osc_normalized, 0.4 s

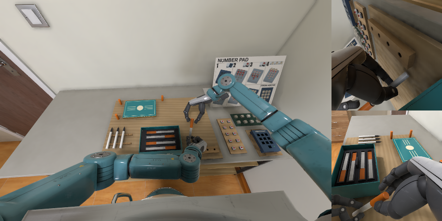R 441 -154 920, -57 20 -80, 48 87 -13, 20, tips 15 29 124, 24 65 126, 6 64 125. L 380 -146 848, 82 21 -54, -12 97 19, 0, tips 15 -36 124, 16 -57 125, 7 -45 63. Base. Camera 132 -5 1392, 62 -4 -78, -6 -100 0

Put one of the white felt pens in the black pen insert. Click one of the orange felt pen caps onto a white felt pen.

[0.071, -0.016, 0.098, 0.000, 0.000, 0.000, 0.57, 0.000, 0.000, 0.000, 0.000, 0.000, 0.000, 0.000, 0.000, 0.000, 0.000, 0.000, 0.000, 0.000, 0.000, 0.000, 1.00, 0.000, 0.000, 0.000, 0.000, 0.000, 0.000, 0.000, 0.000, 0.000, 0.000, 0.000, 0.000]
